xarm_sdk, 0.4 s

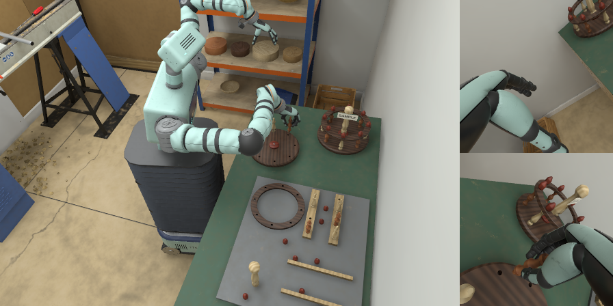R 520 2 979, 0 0 -100, 99 12 0, 12, tips 13 28 104, 20 52 105, 5 53 105. L 401 370 1147, 0 0 -100, -100 0 0, 81, tips 13 10 103, 18 -89 104, 3 -90 105. Base. Camera 452 -1070 2014, -12 65 -75, 99 10 -8
right.set_servo_cartesian([520.3, 2.2, 979.0, 179.9, 0.1, 96.9])
right.set_gripper_position(131)
right.move_thumb(12.6, 27.6, 104.3)
right.move_index(19.9, 52.1, 104.7)
right.move_middle(5.1, 53.1, 105.1)
left.set_servo_cartesian([400.9, 369.8, 1147.0, -179.9, 0.0, -90.2])
left.set_gripper_position(850)
left.move_thumb(12.7, 10.3, 103.3)
left.move_index(17.8, -89.1, 104.2)
left.move_middle(3.4, -89.6, 105.2)
base.move(0.0, 0.0, 0.0)

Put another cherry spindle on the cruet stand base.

right.set_servo_cartesian([518.5, 11.8, 956.2, 179.7, -0.1, 96.9])
right.set_gripper_position(0)
right.move_thumb(12.6, 35.2, 101.8)
right.move_index(19.5, 49.7, 103.8)
right.move_middle(5.0, 46.8, 102.4)
left.set_servo_cartesian([401.1, 369.9, 1146.9, -180.0, -0.1, -90.2])
